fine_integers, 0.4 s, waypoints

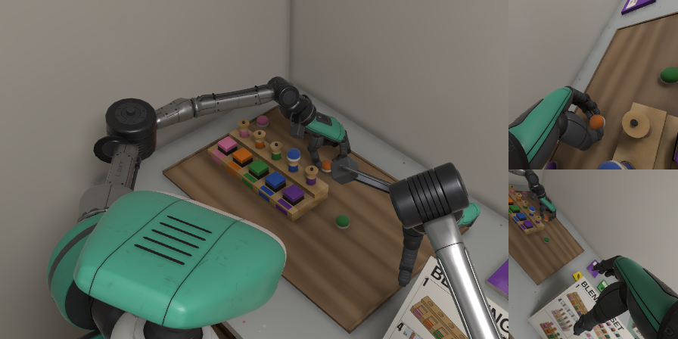R 418 -112 360, 0 -1 -100, 91 42 0, 96, tips 15 -12 123, 21 106 124, 4 106 125, -13 107 122, -28 104 102. L 660 354 41, 0 0 -100, -87 50 0, 22, tips 15 -28 124, 24 -65 125, 7 -65 125, -10 -40 59, -21 -40 54. Base. Camera -60 -443 1009, 40 61 -68, 83 -56 -2
41841,-11206,36003,16956,26392,-82,9600,1495,-1204,12306,2112,10565,12424,395,10632,12533,-1255,10668,12163,-2815,10435,10223,65989,35378,4115,15736,-27150,-22,2218,1525,-2776,12389,2402,-6463,12531,665,-6525,12509,-959,-4046,5907,-2131,-4015,5389,0,0,0

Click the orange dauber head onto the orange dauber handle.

41815,-11215,36013,16954,26390,-78,9600,1492,-1200,12307,2112,10562,12425,393,10631,12533,-1256,10666,12164,-2815,10434,10224,62422,40148,11187,15733,-27153,-30,836,1612,-3307,12303,2289,-6150,12443,626,-6160,12374,-1007,-4192,5615,-2131,-4119,5187,-5,-1,0
